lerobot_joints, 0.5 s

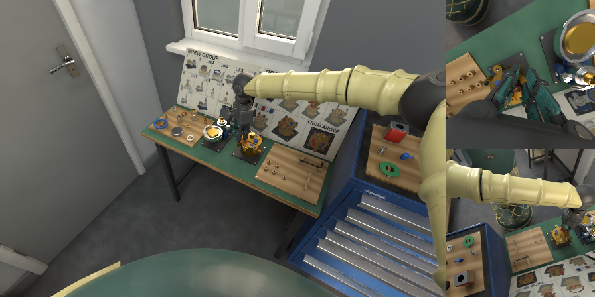R joints 100 -3 66 78 106 69 -60, 724 269 852, 0 0 -100, 69 72 0, 17. Torso joints 626. Camera 120 37 1473, 60 31 -74, 46 -89 0
{"j1.pos": 99.9, "j2.pos": -2.9, "j3.pos": 66.3, "j4.pos": 78.4, "j5.pos": 105.5, "j6.pos": 68.8, "j7.pos": -59.9, "grip.pos": 15, "t1.pos": 625.5}

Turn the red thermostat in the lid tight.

{"j1.pos": 103.0, "j2.pos": -5.9, "j3.pos": 61.0, "j4.pos": 74.6, "j5.pos": 112.4, "j6.pos": 65.3, "j7.pos": -9.2, "grip.pos": 24, "t1.pos": 624.4}
